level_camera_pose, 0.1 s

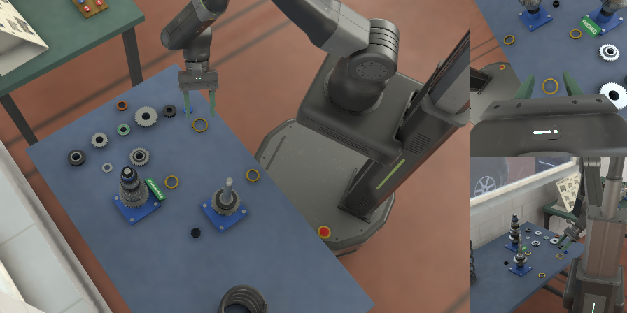R -2 1317 726, 9 71 -70, -99 0 -13, 59. Base. Camera 1397, 7 91 41, 100 -7 0
R499829432509571430401500487059 B500500500

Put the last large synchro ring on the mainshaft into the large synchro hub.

R499835432509571430401500487059
